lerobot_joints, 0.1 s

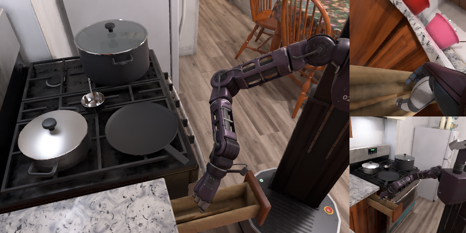R joints 31 57 -48 97 28 -49 42, 528 -308 829, 10 -10 -99, 99 1 10, 23, tips 13 14 104, 13 62 105, 5 37 62, -8 34 55, -18 33 50. Torso joints 688. Camera 941 -168 1640, -62 -37 -70, -51 86 -1
{"j1.pos": 30.6, "j2.pos": 57.4, "j3.pos": -48.5, "j4.pos": 97.0, "j5.pos": 27.9, "j6.pos": -49.4, "j7.pos": 42.5, "grip.pos": 28, "thumb_x.pos": 12.8, "thumb_y.pos": 14.0, "thumb_z.pos": 104.2, "index_x.pos": 13.1, "index_y.pos": 62.2, "index_z.pos": 104.8, "middle_x.pos": 4.8, "middle_y.pos": 36.5, "middle_z.pos": 62.1, "ring_x.pos": -7.9, "ring_y.pos": 33.7, "ring_z.pos": 55.4, "little_x.pos": -18.3, "little_y.pos": 32.6, "little_z.pos": 49.6, "t1.pos": 688.2}

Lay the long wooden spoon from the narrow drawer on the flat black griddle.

{"j1.pos": 29.6, "j2.pos": 55.7, "j3.pos": -48.9, "j4.pos": 93.1, "j5.pos": 28.4, "j6.pos": -46.1, "j7.pos": 41.7, "grip.pos": 34, "thumb_x.pos": 12.8, "thumb_y.pos": 11.4, "thumb_z.pos": 104.6, "index_x.pos": 13.1, "index_y.pos": 66.2, "index_z.pos": 105.3, "middle_x.pos": 5.3, "middle_y.pos": 36.6, "middle_z.pos": 62.8, "ring_x.pos": -8.5, "ring_y.pos": 33.7, "ring_z.pos": 56.0, "little_x.pos": -18.1, "little_y.pos": 32.5, "little_z.pos": 49.5, "t1.pos": 688.2}
